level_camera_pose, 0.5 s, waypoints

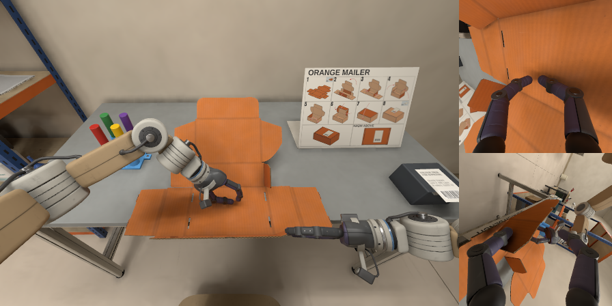R 154 440 174, -92 35 16, -38 -88 -28, 79, tips 0 -48 146, 0 48 147. L 12 497 296, 58 82 -1, -81 57 -8, 9, tips 0 12 145, 0 -13 147. Base. Head 0 45. Camera 1300, 0 71 71, 100 0 0
R538610293408535516462412472079t500500500i500500500 L503624324558582499419557492009t500500500i500500500 B500500500 E500500

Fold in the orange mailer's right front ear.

R526605303408538505462412471079t500499500 L503626323557582498418557492027t500519505 B500501500 E503501
